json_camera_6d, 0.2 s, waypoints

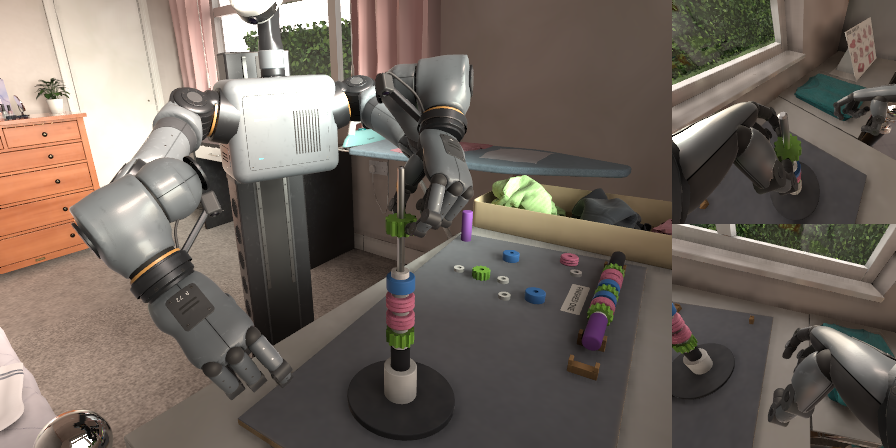R -86 163 490, 32 73 60, 60 33 -73, 30, tips 17 14 108, 27 78 109, 6 44 74, -13 40 67. L 90 6 562, -43 87 25, -32 -41 86, 19, tips 17 -21 108, 26 -70 109, 6 -45 64, -13 -42 57. Base. Camera 489, -5 -94 -34
{"right": {"position": [-0.086, 0.163, 0.490], "rotation": [0.731, -0.596, 0.333, 0.602, 0.333, -0.726], "gripper": 0.030, "thumb": [0.017, 0.014, 0.108], "index": [0.027, 0.078, 0.109], "middle": [0.006, 0.044, 0.074], "ring": [-0.013, 0.040, 0.067]}, "left": {"position": [0.090, 0.006, 0.562], "rotation": [-0.845, -0.289, -0.449, -0.316, -0.407, 0.857], "gripper": 0.019, "thumb": [0.017, -0.021, 0.108], "index": [0.026, -0.070, 0.109], "middle": [0.006, -0.045, 0.064], "ring": [-0.013, -0.042, 0.057]}, "base": [0.000, 0.000, 0.000]}

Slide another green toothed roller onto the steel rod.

{"right": {"position": [-0.086, 0.164, 0.490], "rotation": [0.731, -0.596, 0.333, 0.602, 0.333, -0.726], "gripper": 0.030, "thumb": [0.017, 0.014, 0.108], "index": [0.026, 0.078, 0.109], "middle": [0.006, 0.044, 0.074], "ring": [-0.013, 0.040, 0.067]}, "left": {"position": [0.092, 0.045, 0.576], "rotation": [-0.845, -0.290, -0.449, -0.316, -0.407, 0.857], "gripper": 0.004, "thumb": [0.018, -0.025, 0.107], "index": [0.026, -0.065, 0.108], "middle": [0.006, -0.045, 0.065], "ring": [-0.013, -0.042, 0.058]}, "base": [0.000, 0.000, 0.000]}
